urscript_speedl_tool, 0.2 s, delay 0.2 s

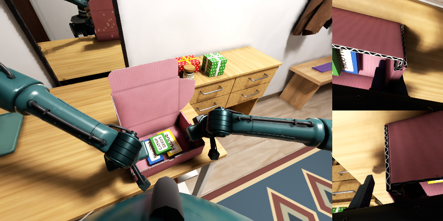R 109 488 369, -15 85 50, -91 8 -40, 53. L -123 484 252, -16 92 37, -92 0 -40, 9. Base. Head 0 45. Camera 1313, 0 71 71, 100 0 0

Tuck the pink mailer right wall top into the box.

speedl(in_tool([-0.009, 0.037, -0.017, -0.12, 0.24, 0.06]), a=5) # right
rq_move(149) # right
speedl(in_tool([0.000, 0.000, 0.000, 0.00, 0.00, 0.00]), a=5) # left
rq_move(243) # left
set_base([0.000, 0.000, 0.00])
set_head([0.00, 0.00])
